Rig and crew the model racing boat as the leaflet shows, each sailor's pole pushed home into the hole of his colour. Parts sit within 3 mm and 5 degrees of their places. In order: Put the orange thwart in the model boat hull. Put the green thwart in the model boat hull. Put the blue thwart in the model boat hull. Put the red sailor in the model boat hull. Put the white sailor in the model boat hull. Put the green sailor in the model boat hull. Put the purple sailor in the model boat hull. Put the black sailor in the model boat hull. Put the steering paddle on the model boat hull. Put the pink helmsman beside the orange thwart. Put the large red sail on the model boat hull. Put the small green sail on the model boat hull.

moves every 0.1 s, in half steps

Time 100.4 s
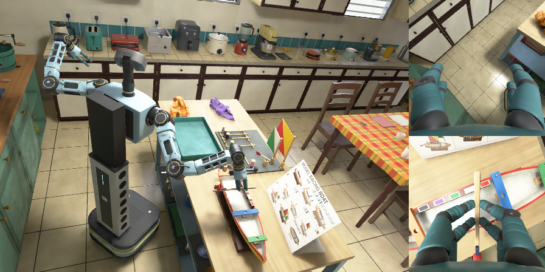C536 R589754492533594491490494401003t519491631i519510631m481510631r481491631e503736495 L322703700524578558588507453112t519566631i519434631m481434631r481566631e311710611

R474540448503464538500
R493536455503464538500
R506532460503466536500
R511532466502470533500
R514532470501474527500
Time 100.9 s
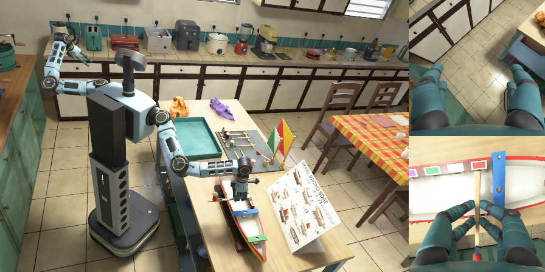C536 R587763482509600499517497401003t519491631i519510631m481510631r481491631e510728495 L322703700525578558588507453112t519566631i519434631m481434631r481566631e311710611

R509534480499480518500
R505532489498488510500
R501526496
R500518498500498502500
hold
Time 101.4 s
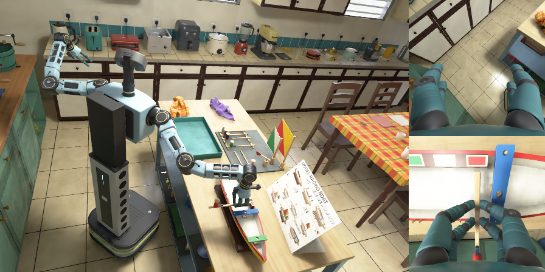C536 R588769479500600499526499403003t519491631i519510631m481510631r481491631e514726497 L322703700524578558588507453112t519566631i519434631m481434631r481566631e311710611

R502502500500500500500
hold
R500500502
hold
hold
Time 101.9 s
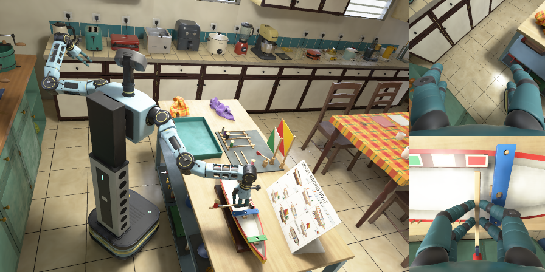C536 R588769479500600499526499403003t519491631i519510631m481510631r481491631e514726497 L322703700524578558588507453112t519566631i519434631m481434631r481566631e311710611

R500502502
R500506502
R499508504498500500500
R500510502
R500512502
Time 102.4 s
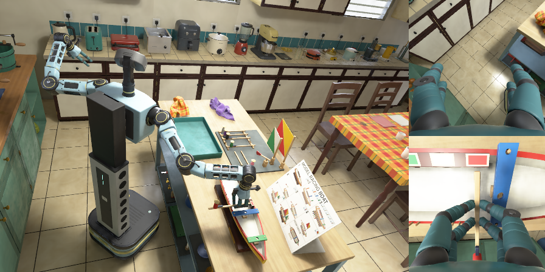C536 R588771480500600498526498403003t519491631i519510631m481510631r481491631e514726497 L322703700524578558588507453112t519566631i519434631m481434631r481566631e311710611

R500512502
R501512502
R501510502
R505508503t500510496m500479489r500518491
R507504504
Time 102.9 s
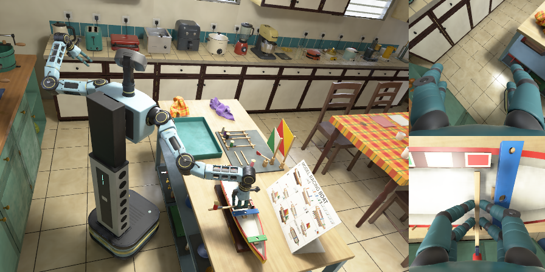C536 R588773480500600498526498403003t519491631i519510631m481510631r481491631e514727497 L322703700524578558588507453112t519566631i519434631m481434631r481566631e311710611

R512502503
R512500503
R514500503
R513500505
R511500505
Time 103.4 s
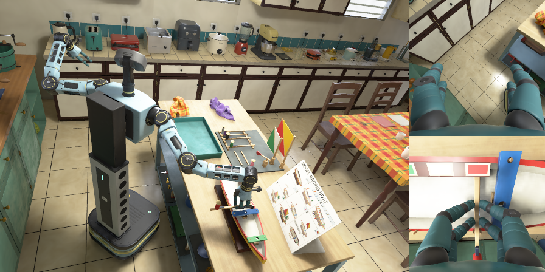C536 R591773480500600498526499403003t518491631i519510631m481510631r481491631e516726498 L322703700524578558588507453112t519566631i519434631m481434631r481566631e311710611

R509500504
R507500504
hold
R504500501
hold
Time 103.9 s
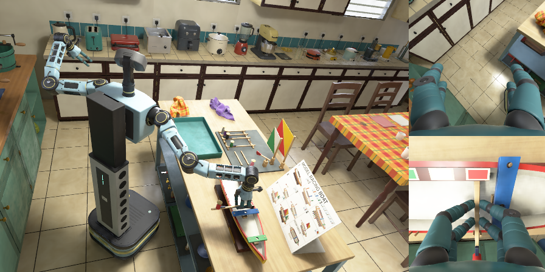C536 R592773481500600498526498403003t518491631i519510631m481510631r481490631e518725499 L322703700524578558588507453112t519566631i519434631m481434631r481566631e311710611

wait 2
Rt500508497i500485493m500484492r500514493
Rt500503499i500495498m500494498r500505498
Rt500499500i500501500m500501500r500499500
Rt500497500i500503500m500503500r500497500
Rt500495500i500505500m500505500r500495500
Rt500492500i500508500m500508500r500493500
Rt500494500i500505500m500506500
